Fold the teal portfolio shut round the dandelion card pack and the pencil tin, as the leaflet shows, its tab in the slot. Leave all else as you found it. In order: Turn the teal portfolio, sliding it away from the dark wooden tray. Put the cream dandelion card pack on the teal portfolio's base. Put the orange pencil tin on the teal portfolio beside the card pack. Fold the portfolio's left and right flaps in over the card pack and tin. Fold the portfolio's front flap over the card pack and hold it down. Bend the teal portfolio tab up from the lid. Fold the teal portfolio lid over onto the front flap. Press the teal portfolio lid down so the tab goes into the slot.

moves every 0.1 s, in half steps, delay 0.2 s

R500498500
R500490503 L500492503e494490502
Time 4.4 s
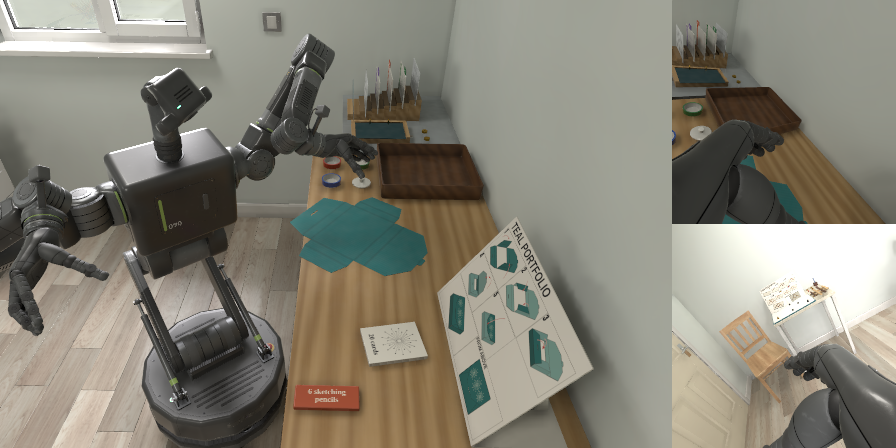C537 R395631377579541455451499413096t515488623i521606624m504606625r487607622l472604602e305653406 L523645510578557474468500405096t515512623i521394624m504394625r487393622l472396602e486596570

R498474504e509492495 L498474504e485470504
R498456504499500498500e515484493 L498456504499500498500e480448503
R500450503e516478495 L500450503e479438499
R500452500e513472497 L500454500e484438495
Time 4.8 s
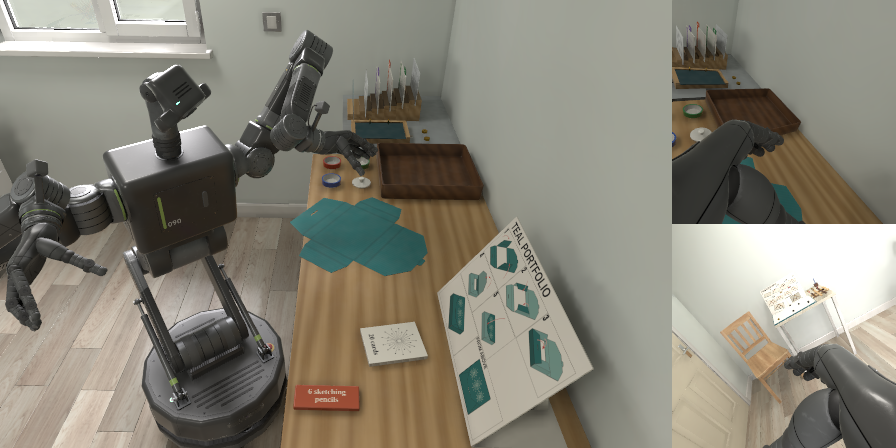C537 R395627377580541455451499413096t515488623i521606624m504606625r487607622l472604602e306652406 L522642511578556474468500405096t515512623i521394624m504394625r487393622l472396602e485594571

R503464498e508472501 L503464498e490440490
R505482496501500502500e506484501 L504480495501500502500e493456488
R505496496e504498499 Le497480490
L503502498
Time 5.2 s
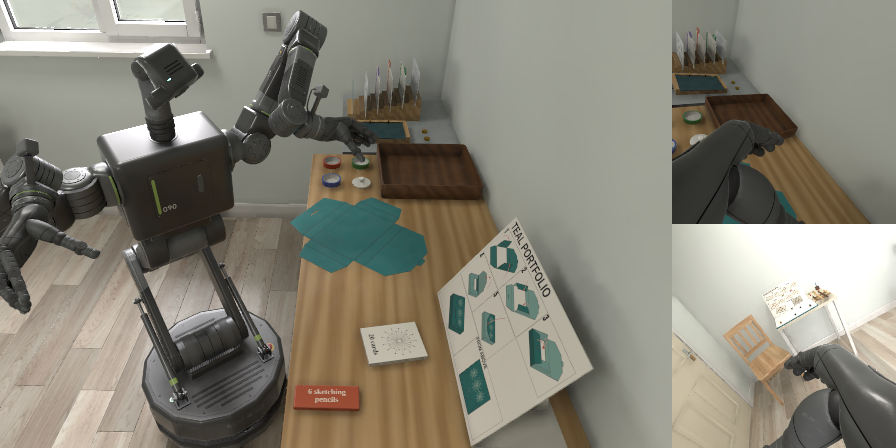C537 R395619377580540455451499413096t515488623i521606624m504606625r487607622l472604602e309647405 L522633511578556473468500405096t515512623i521394624m504394625r487393622l472396602e481582570

R502498499
hold
hold
B500500501
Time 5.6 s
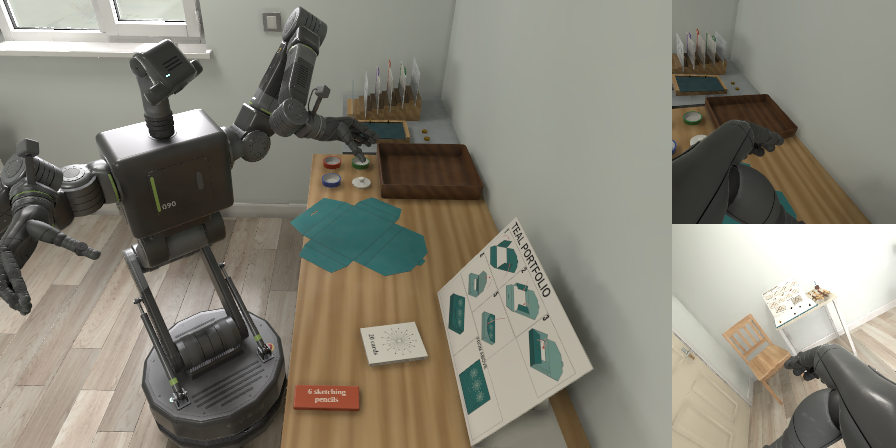C537 R395619377579541455451500413096t515488623i521606624m504606625r487607622l472604602e309647405 L523633510578557474468500405096t515512623i521394624m504394625r487393622l472396602e481579568

B502498508
B504496521
B507494536
B510492549
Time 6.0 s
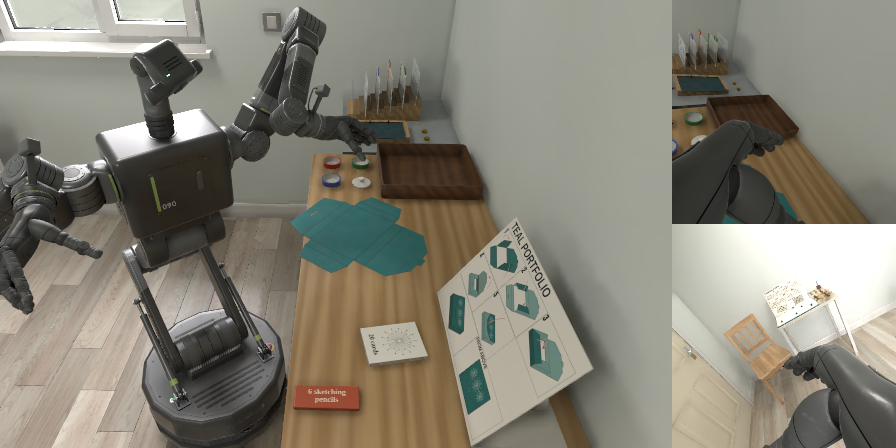C537 R397619377580541456452499412096t515488623i521606624m504606625r487607622l472604602e310647404 L523633512579557475469500405096t515512623i521394624m504394625r487393622l472396602e481579569

B513489559
B515488566
B516488571
R503500498 B516488573
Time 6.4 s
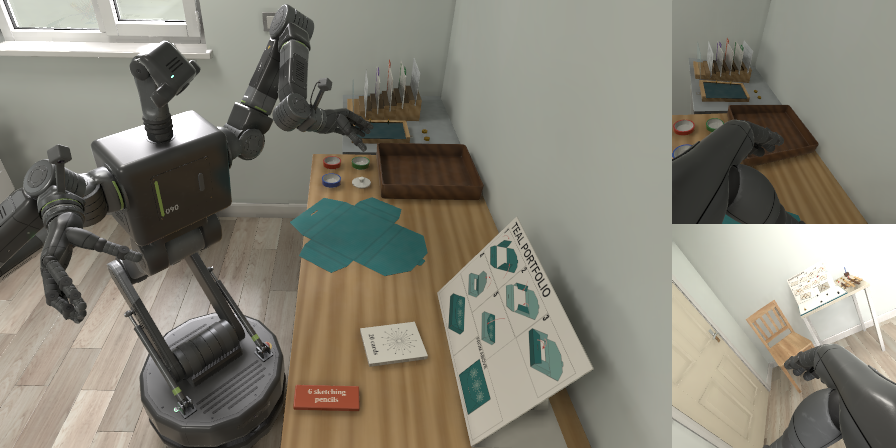C537 R419619374586541469466499406096t515488623i521606624m504606625r487607622l472604602e326647389 L521633527581557487485500401096t515512623i521394624m504394625r487393622l472396602e472579576

B515487573
B514488570
B513489562
B512491553
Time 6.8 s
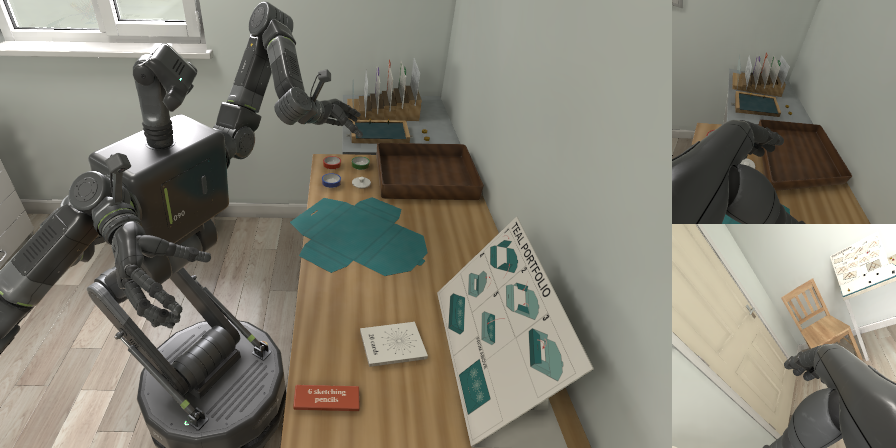C537 R450619374591541489488500401096t515488623i521606624m504606625r487607622l472604602e355647369 L516633546582557506506500400096t515512623i521394624m504394625r487393622l472396602e457579583

B509493542
B506495529
B503497515
hold
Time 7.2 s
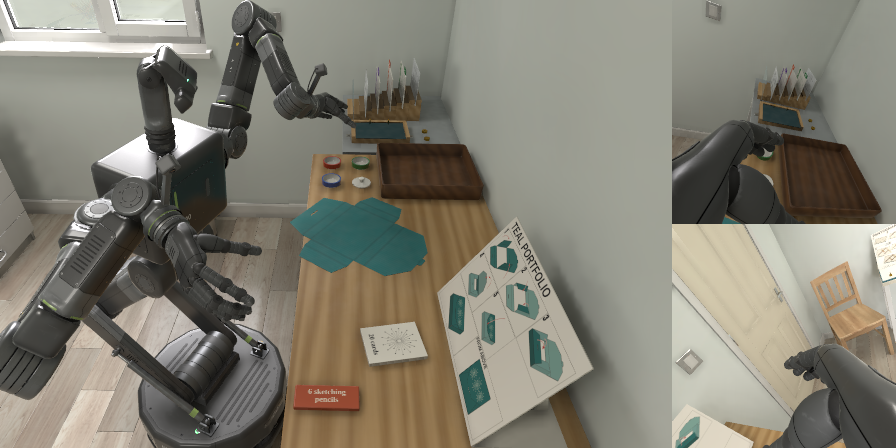C537 R470619378591541502503500400096t515488623i521606624m504606625r487607622l472604602e380647359 L510633558580557518521501402096t515512623i521394624m504394625r487393622l472396602e445579587

hold
hold
hold
hold
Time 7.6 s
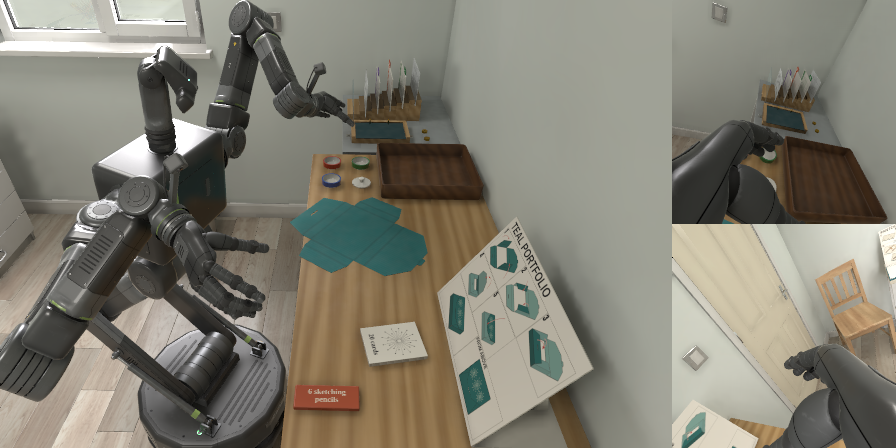C537 R472619379591541504504499400096t515488623i521606624m504606625r487607622l472604602e384647358 L509633560580557519523500403096t515512623i521394624m504394625r487393622l472396602e443579587

hold
Rt500496499i500505498m500502499r500501500
Rt500488495i500514493m500509495r500506497l500502498
Rt499481489i500522486m500517489r500514492l499509494
Rt501480486i500519485m500518487r500516489l499513490
Rt501486487i500514487r500517487l497519483
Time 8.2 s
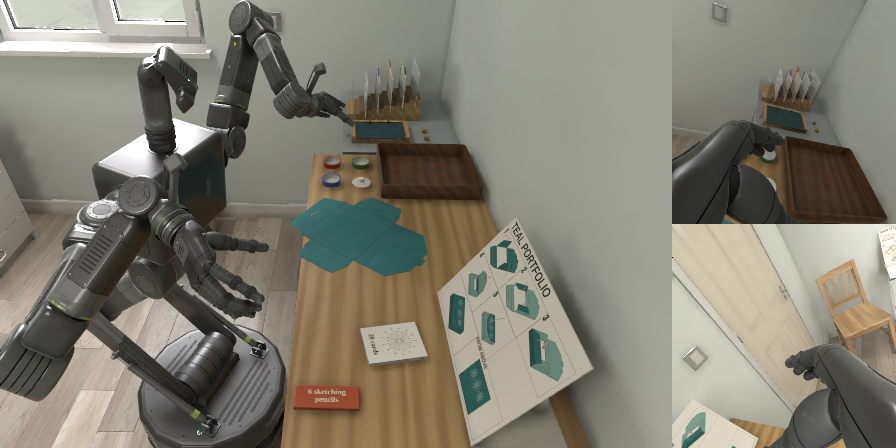C537 R472619379591541504504500400096t515484622i521610622m504609624r487608621l472605602e384647358 L509633560580557519523500403096t515512623i521394624m504394625r487393622l472396602e443579587

Rt503493492i500506492m500509492l498514486
Rt499498496r500508493
Rt499499499i500501499r500503497l500503496
hold
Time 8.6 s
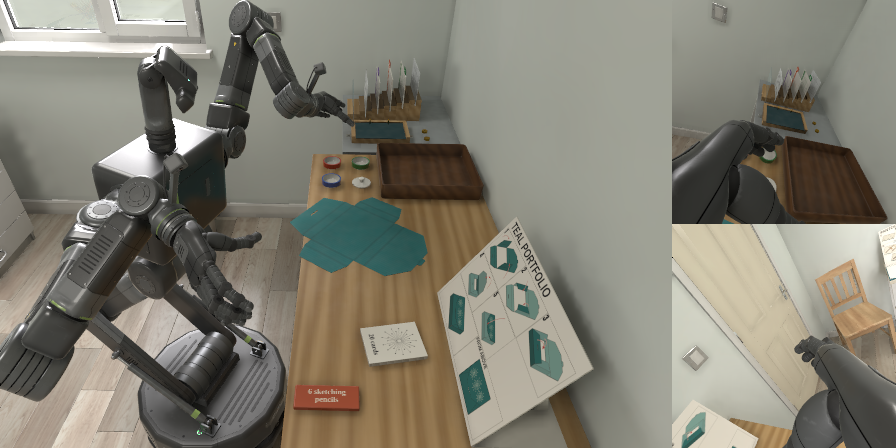C537 R472619379591541504504500400096t516464607i521629608m504627611r487628608l470622587e384647358 L509633560580557519523500403096t515512623i521394624m504394625r487393622l472396602e443579587

Rl500501499 Lt500504499i500495498m500498499
Lt498512494i500491495m500491495r500495497l500498499
Lt501519489i500480487m500483489r500487492l499491494
Lt502519487i500480485m500481487r500483489l499487490
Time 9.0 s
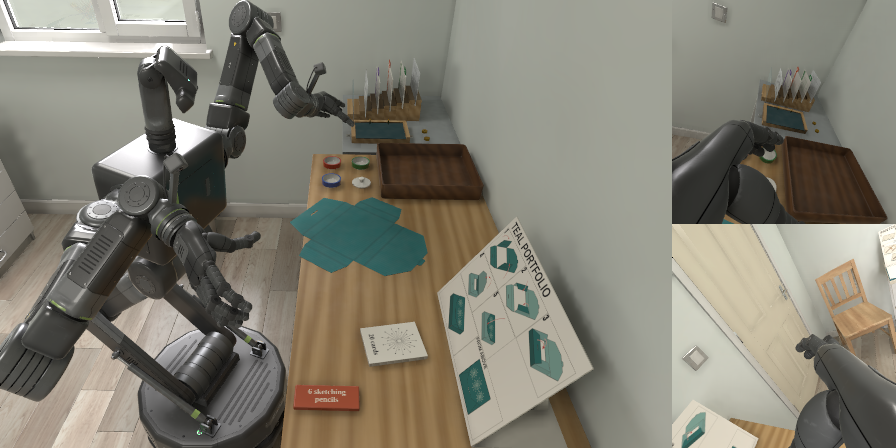C537 R472619379591541504504500400096t515464606i521630607m504630608r487630605l470624585e384647358 L509633560580557519523500403096t515514622i521392623m504393625r487393622l472396602e443579587

Lt500514488m500488490r500482487l498482483
Lt502507493i500492492m500491492r500489491
Lt499503497i500497497r500493494
Lt499501499r500497497l499497496
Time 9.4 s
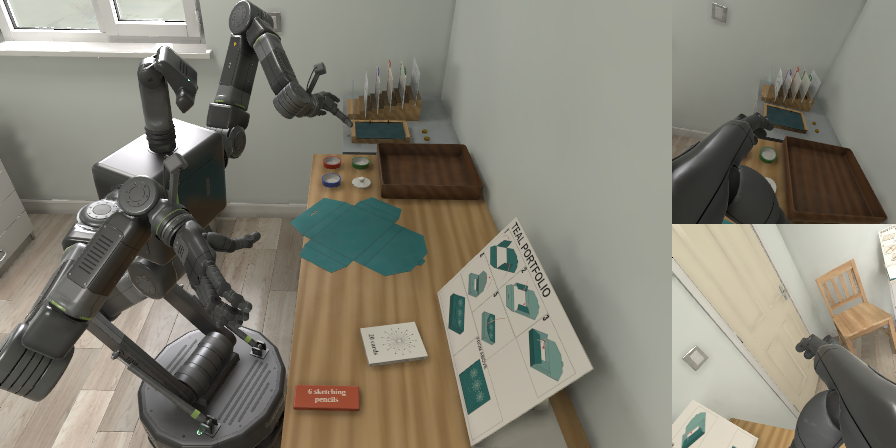C537 R472619379591541504504500400096t515464606i521630607m504630608r487630605l469625583e384647358 L509633560580557519523500403096t516534610i521373610m504375612r487377611l471383593e443579587

Lt499500499
L500504500498500501500
L502512499495500506500
L502526499490500513500
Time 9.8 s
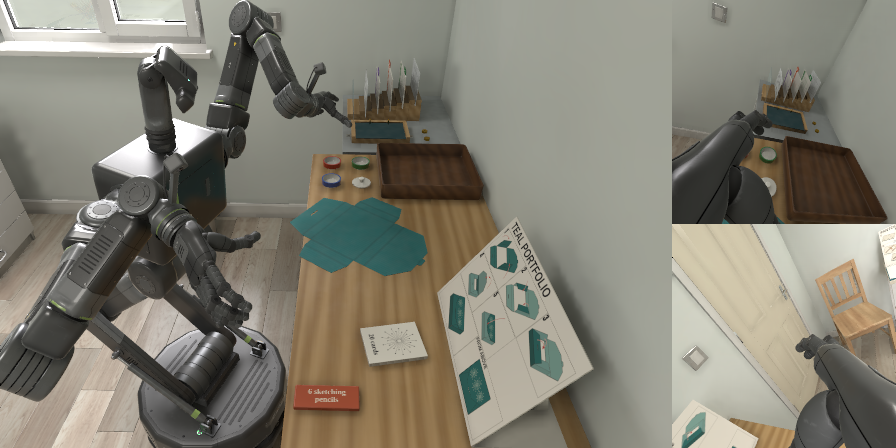C537 R472619379591541504504500400096t515464606i521630607m504630608r487630605l469625583e384647358 L509633560580557519523500403096t515536607i521370607m504370608r487370605l470377585e443579587

L502538496485500519500e510510510
L500552493478500524500e511512511
L496562488473502531500e515518516
L493572480467502536500e520524523
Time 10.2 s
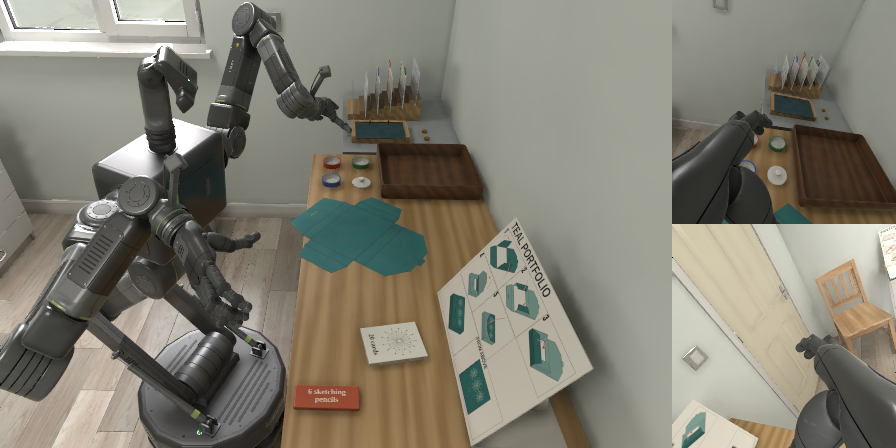C537 R472619379591541504504500400096t515464606i521630607m504630608r487630605l469625583e384647358 L509640559574566514523495403096t515536606i521370607m504370608r487369605l470377586e445581589

L486582473460502540500e525530526
L482588463453500544500e529536528
L478588451447500546500e530542530
L472588438439500549500e532548531
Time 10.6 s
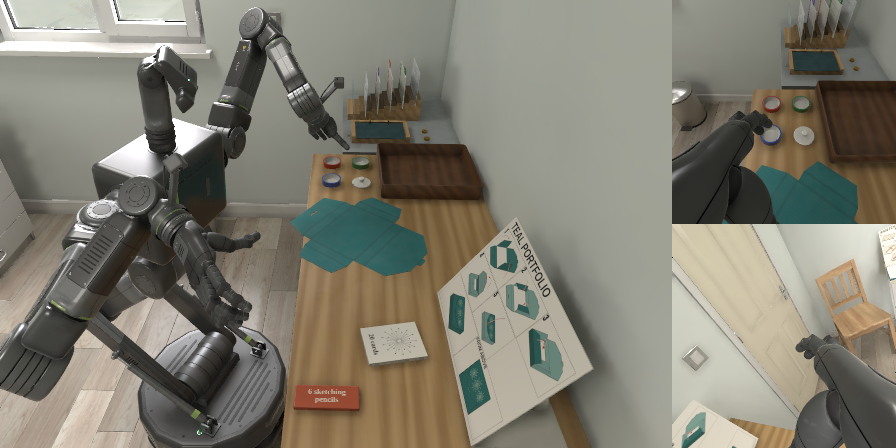C537 R472619379591541504504500400096t515464606i521630607m504630608r487630605l469625583e384647358 L506656554555583495526477406096t515536606i521370607m504370608r487369605l470377586e449585593

L468582426432498550500e531554534
L469572418425492547500e532560536
L476558410420486547500e531566537
L486546407416478545500e531576537
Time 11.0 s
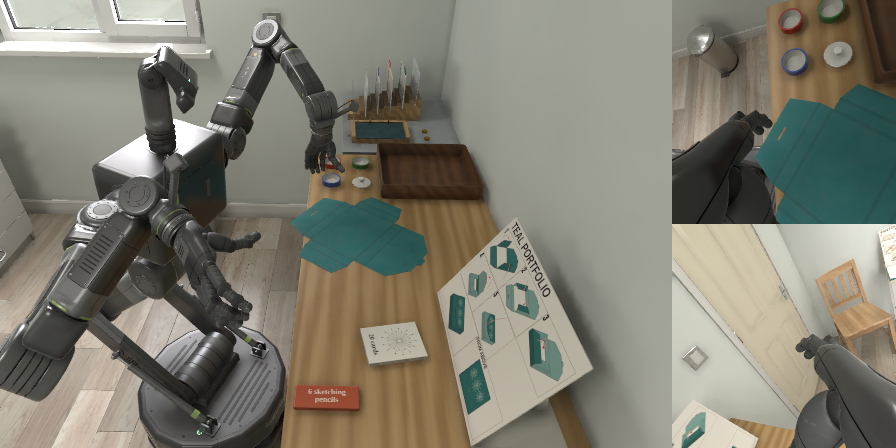C537 R472619379591541504504500400096t515464606i521630607m504630608r487630605l469625583e384647358 L499674539526587457540450423096t515536606i521370607m504370608r487369605l470377586e455594599

L504534411415468540500e526584538
L526526419414458536500e521586537
L551520435419446529500e514594537
L578520460427434523500e506592534
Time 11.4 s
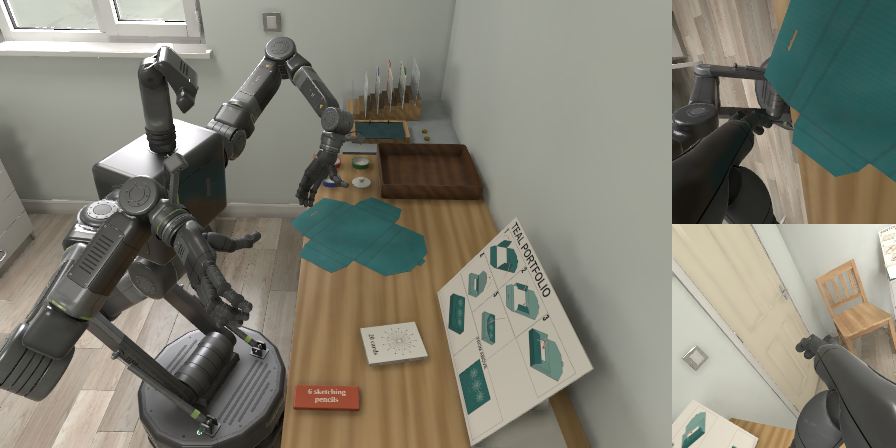C537 R472619379591541504504499400096t515464606i521630607m504630608r487630605l469625583e384647358 L497682519516555418568434469096t515536606i521370607m504370608r487369605l470377586e462608606

L601524488436426519500e499590531
L618532515448420515500e495584524
L629536542460416510500e490578520
L632538567473416508500e486570518
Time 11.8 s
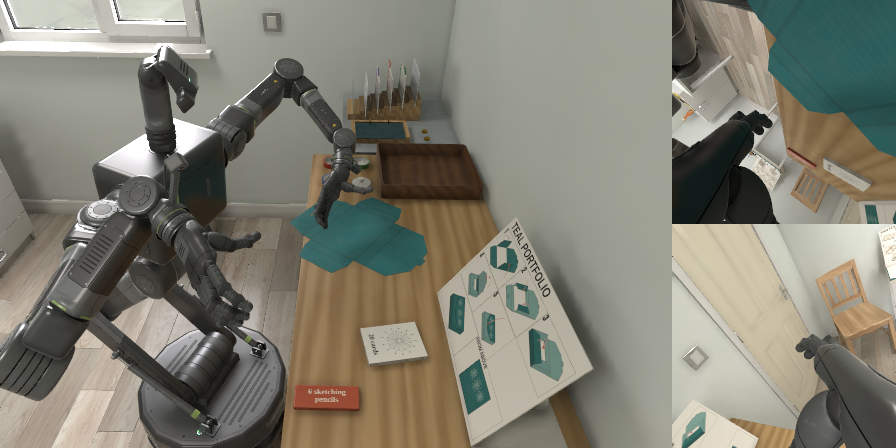C537 R472619379591541504504499400096t515464606i521630607m504630608r487630605l469625583e384647358 L516685512551517416577446535096t515536606i521370607m504370608r487369605l470377586e464626612

L630532587484418505500e484560515
L620528600494420505500e486552511
L610520607499424506500e488544507
L598514611505432509500
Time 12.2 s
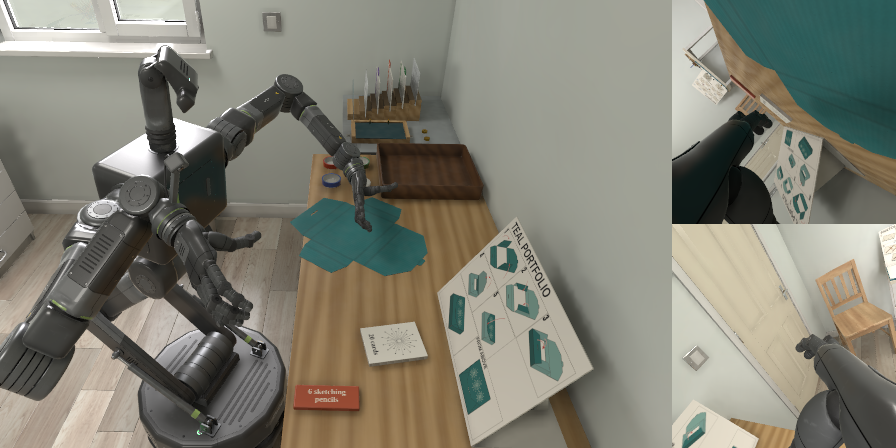C537 R472619379591541504504499400096t515464606i521630607m504630608r487630605l469625583e384647358 L544692528589509455545460580096t515536606i521370607m504370608r487369605l470377586e461640616

L582512613508438514500e492536503
L563512608510444520500e493534500
L540520601510452530500e497532500
L520528588508462537500e499530498
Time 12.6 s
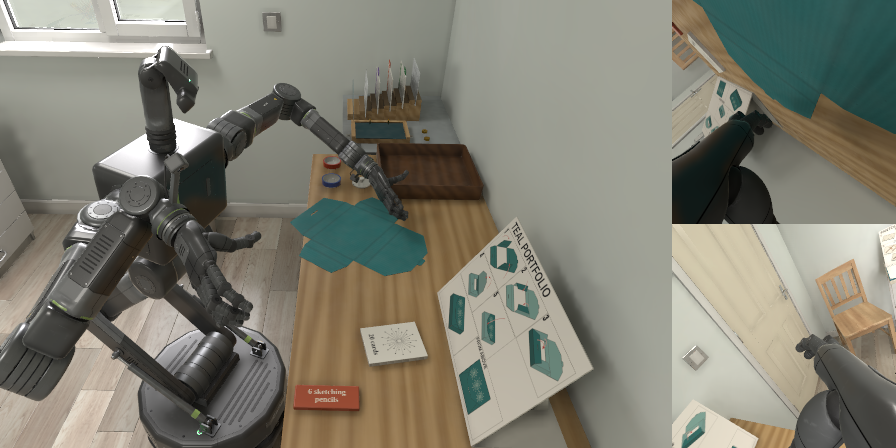C537 R472619379591541504504499400096t515464606i521630607m504630608r487630605l469625583e384647358 L562696552598518500508458591096t515536606i521370607m504370608r487369605l470377586e460648617

L498536570507474542500e496534498
L482540552503484546500e498532497
L466540534498492550500e498530497
L455534514492502549500e504526495
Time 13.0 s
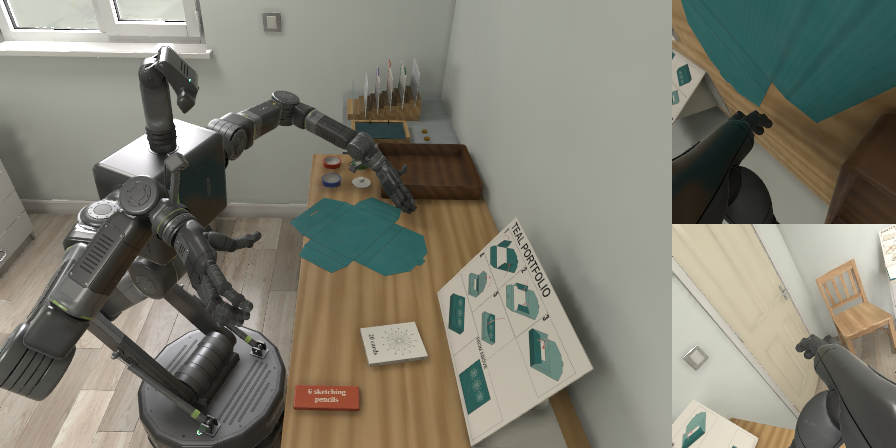C537 R472619379591541504504499400096t515464606i521630607m504630608r487630605l469625583e384647358 L565704570588542524498453588096t515536606i521370607m504370608r487369605l470377586e459654617

L449526499487512548500e499526496
L446514486483520543500e501526494
L443504476478524540500
L446492469474528532500
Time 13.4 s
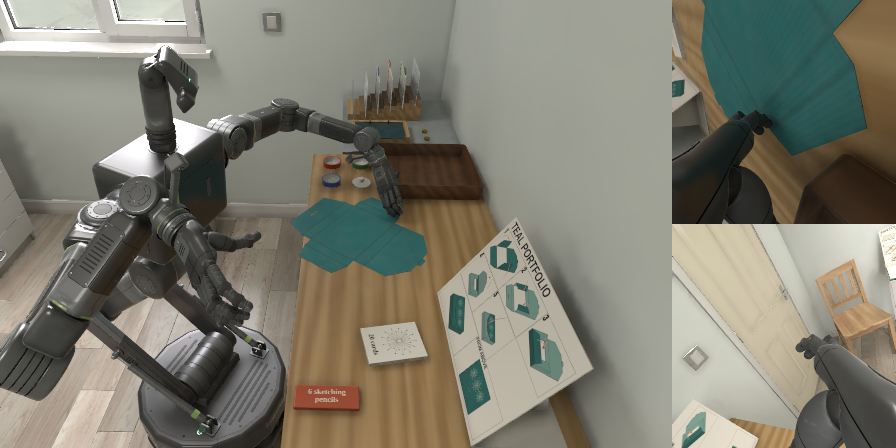C537 R472619379591541504504499400096t515464606i521630607m504630608r487630605l469625583e384647358 L555712572569570517516461591096t515536606i521370607m504370608r487369605l470377586e459659616

L449484466474530528500
L453478465471530522500
L457472467472530516500
L461470472473530514500
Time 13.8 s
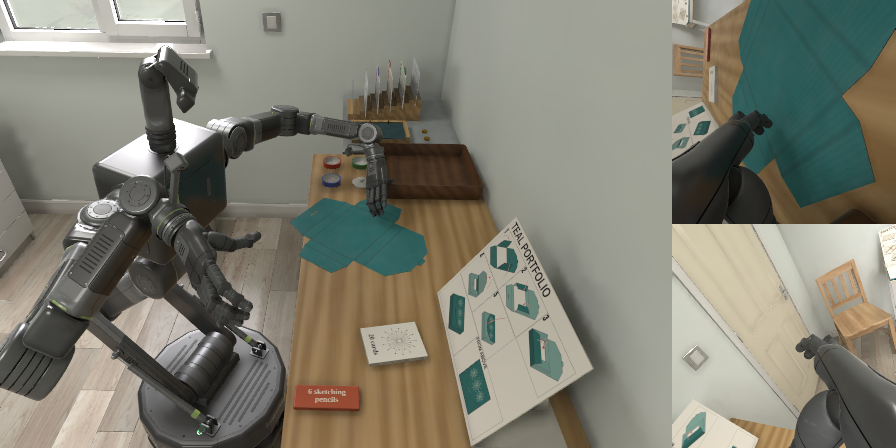C537 R472619379591541504504499400096t515464606i521630607m504630608r487630605l469625583e384647358 L544711565553584491541484590096t515536606i521370607m504370608r487369605l470377586e459664615

L466470476475526510500e504510495
L471468479476522505500e503504498
L478472484480518503500e503504498
L481478489484516502500
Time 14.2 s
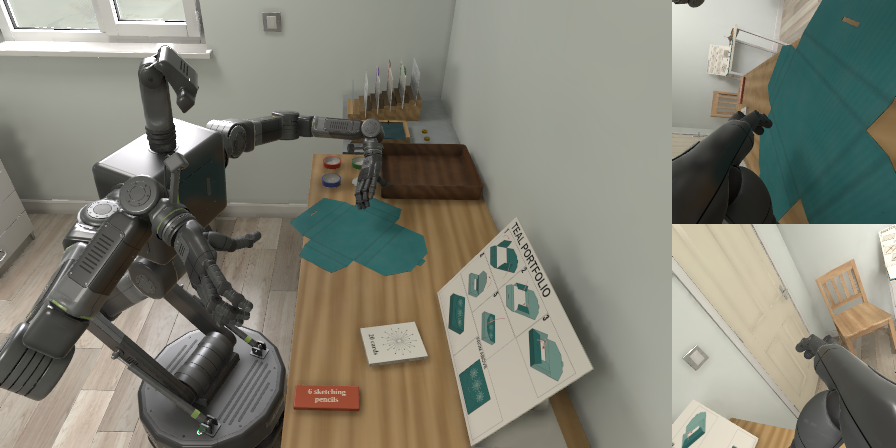C537 R472619379591541504504499400096t515464606i521630607m504630608r487630605l469625583e384647358 L536705559542584465559504581096t515536606i521370607m504370608r487369605l470377586e460667613

L485482491488512501500
L491488495491508502500
hold
L499496498
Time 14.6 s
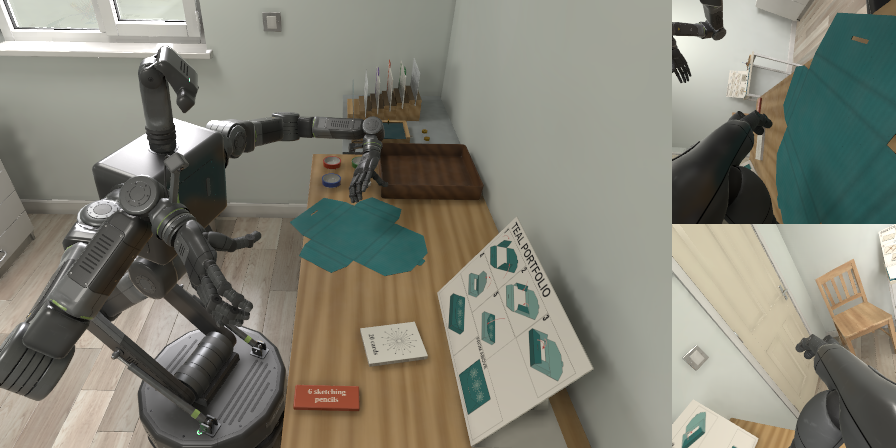C537 R472619379591541504504499400096t515464606i521630607m504630608r487630605l469625583e384647358 L532701556537580453566513574096t515536606i521370607m504370608r487369605l470377586e460668613

hold
hold
hold
hold
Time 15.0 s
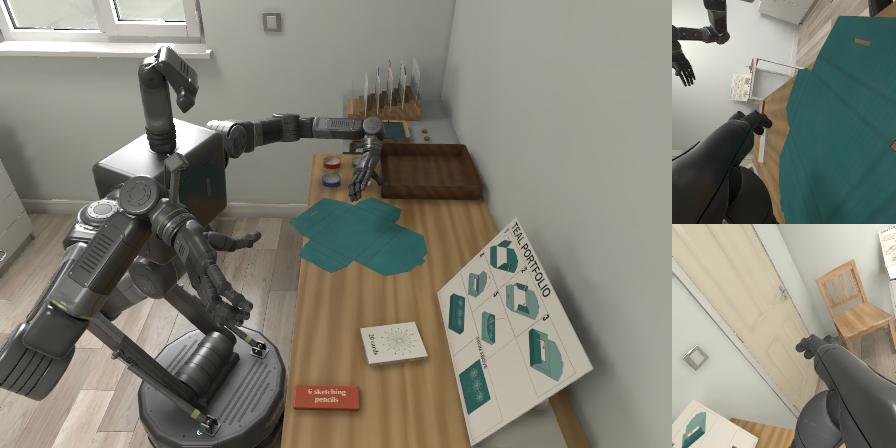C537 R472619379591541504504499400096t515464606i521630607m504630608r487630605l469625583e384647358 L532701556536580451567514573096t515536606i521370607m504370608r487369605l470377586e460669612

hold
L499498498
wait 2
R502502503503496500500 L499500498
R519520531517474502500 L500512500
R538540562531452504500 L500528500
R544548580542440505500 L499536498
R540548585549440505500 L499538498
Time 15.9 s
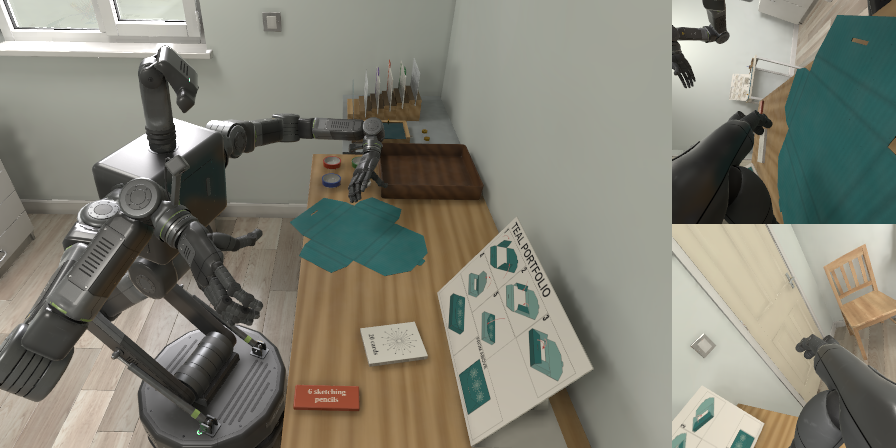C537 R475622384590541517516507401096t515464606i521630607m504630608r487631605l469625583e383647358 L532702556536580451567514573096t515536606i521370607m504370608r487369605l470377586e460669612

R530542585555444506500 L500538500
R523538586559448508500 L500538500e501512494
R516534583563452507500 L500538500
R514530580566456507500 L500534500
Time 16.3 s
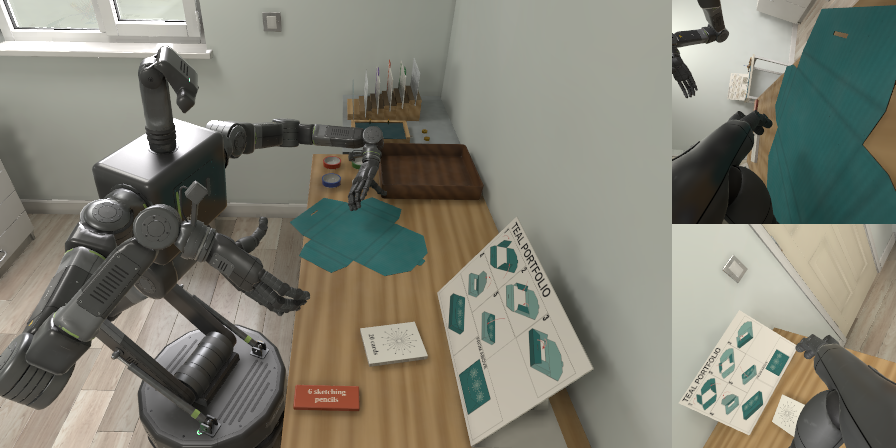C537 R482631403572530563551539423096t515464606i521630607m504630608r487631605l469625583e382653358 L532710556536580451567514573096t515536606i521370607m504370608r487369605l470377586e460673611

R510524575569462510500 L499522498
R508520572568464513500
R506516566569470515500
R506514561571474516500
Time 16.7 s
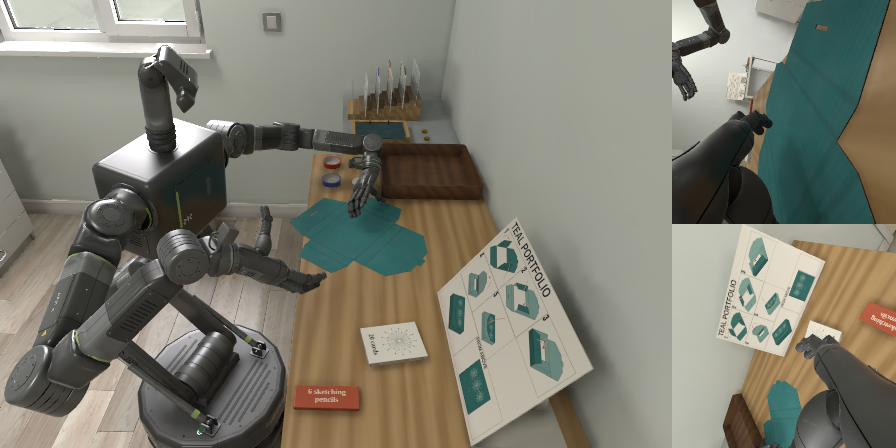C537 R484635420549498587564569466096t515464606i521630607m504630608r487631605l469625583e384663360 L532716556536580451567514573096t515536606i521370607m504370608r487369605l470377586e460676610

R507510555573478519500
R509508551574482521500
R510508545573486522500
R512510541571488524500
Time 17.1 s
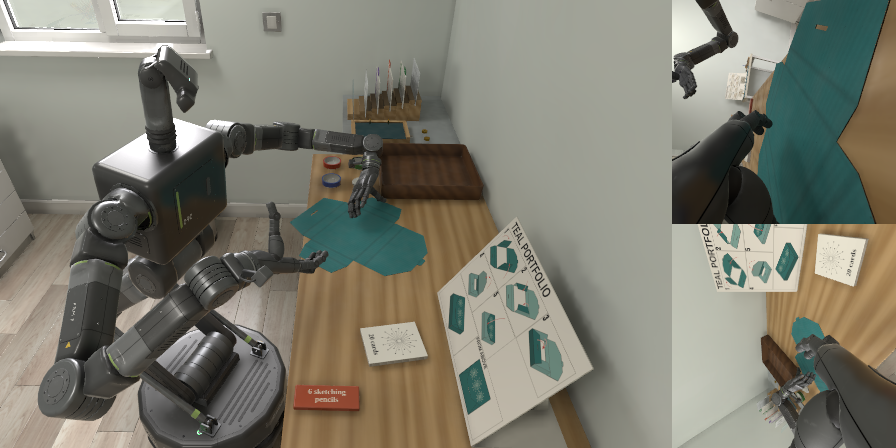C537 R485637433536459583556581516096t515464606i521630607m504630608r487631605l469625583e390676364 L532716556536580451567514573096t515536606i521370607m504370608r487369605l470377586e460676610

R514510537571490526500 L499498498
R517514535572494531500
R520516530568498533500
R522520529567500534500
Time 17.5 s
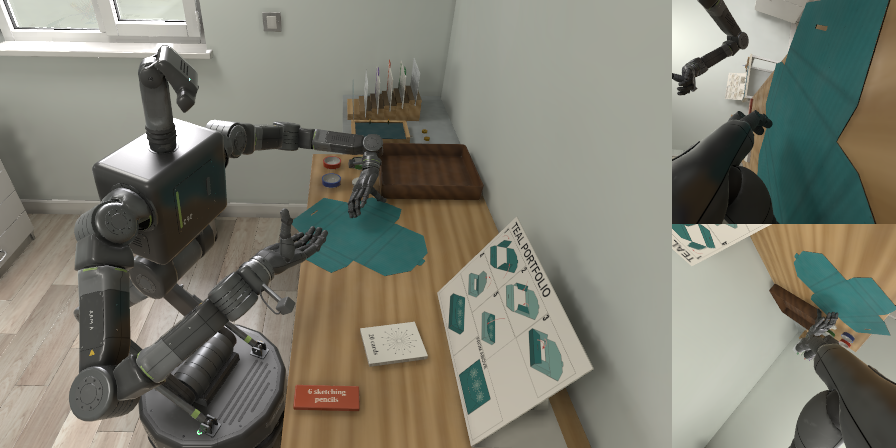C537 R488637439539431561542572555096t515464606i521630607m504630608r487631605l469625583e394691373 L532716556536580451567514573096t515536606i521370607m504370608r487369605l470377586e460676610

R525526526566502537500
R526532528566504540500
R529536528565506541500
R529540528564506544500e537470482
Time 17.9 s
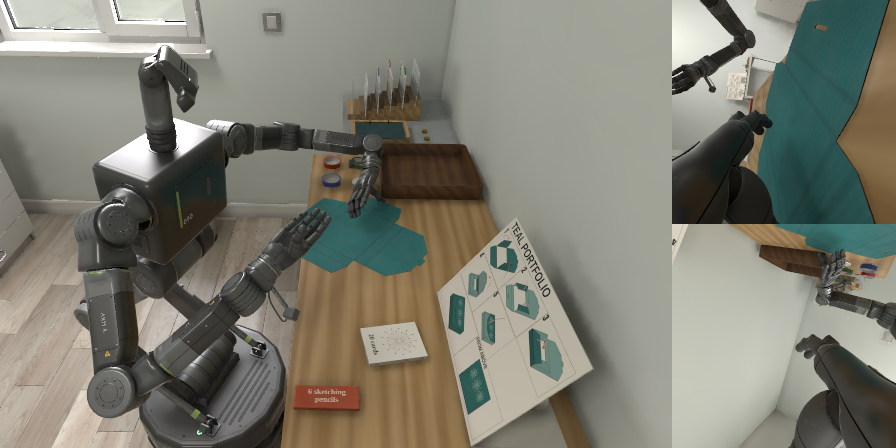C537 R494642445560423520526542587096t515464606i521630607m504630608r487631605l469625583e396700381 L532716556536580451567514573096t515536606i521370607m504370608r487369605l470377586e460676610

R529550531562508548500e548474491
R531560534557510552500
R529566544554510554500
R526570550553510555500
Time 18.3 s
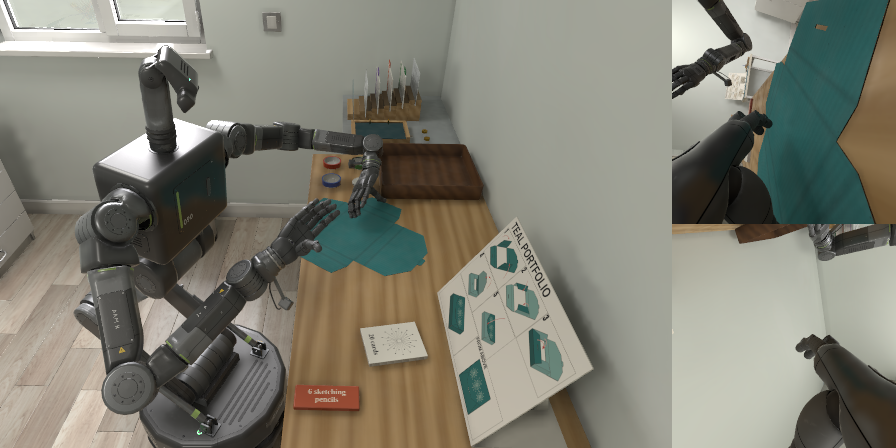C537 R501652450582444486523508597096t515464606i521630607m504630608r487631605l469625583e402697380 L532716556536580451567514573096t515536606i521370607m504370608r487369605l470377586e460676610

R522574559550510558500
R520580568548510562500
R512582581543510563500
R508584595542508564500
